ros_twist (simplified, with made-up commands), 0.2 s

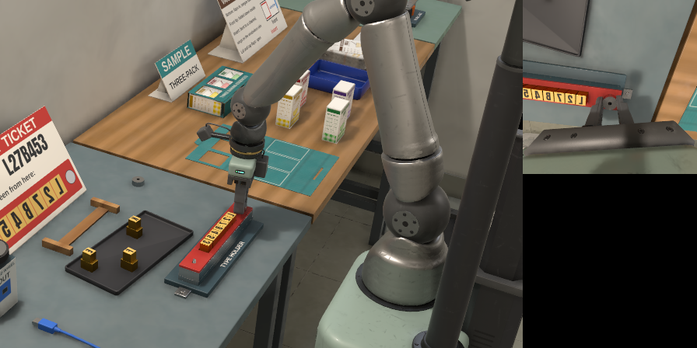R 401 -78 61, 0 0 -100, 23 -97 0, 23. Camera -136 1318 1006, 29 -81 -50, -92 -39 10

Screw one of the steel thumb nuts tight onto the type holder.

twist: {linear: {x: 0.000, y: -0.001, z: -0.002}, angular: {x: 0.00, y: 0.00, z: -1.99}}
gripper: {position: 0.000}
